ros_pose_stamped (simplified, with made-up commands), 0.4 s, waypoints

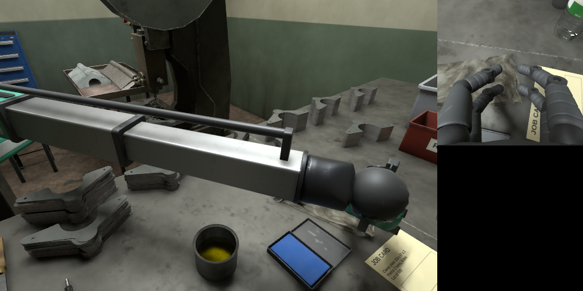R 1177 -108 813, 40 59 -70, 83 -56 0, 22, tips 18 -19 147, 18 19 147, -18 19 146, -18 -19 147. Camera 899 -538 1220, -12 85 -52, 99 14 -1
pose: {position: {x: 1.1772, y: -0.1078, z: 0.8132}, orientation: {x: -0.814, y: -0.434, z: -0.341, w: 0.183}}
gripper: {position: 0.0219}
thumb: {thumb_x: 0.0184, thumb_y: -0.0191, thumb_z: 0.1469}
index: {index_x: 0.0184, index_y: 0.0189, index_z: 0.1468}
middle: {middle_x: -0.0184, middle_y: 0.0190, middle_z: 0.1464}
ring: {ring_x: -0.0184, ring_y: -0.0194, ring_z: 0.1465}

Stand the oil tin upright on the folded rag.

pose: {position: {x: 1.1291, y: -0.1246, z: 0.8432}, orientation: {x: -0.822, y: -0.325, z: -0.434, w: 0.173}}
thumb: {thumb_x: 0.0184, thumb_y: -0.0188, thumb_z: 0.1472}
index: {index_x: 0.0184, index_y: 0.0186, index_z: 0.1462}
middle: {middle_x: -0.0184, middle_y: 0.0189, middle_z: 0.1465}
ring: {ring_x: -0.0184, ring_y: -0.0195, ring_z: 0.1467}
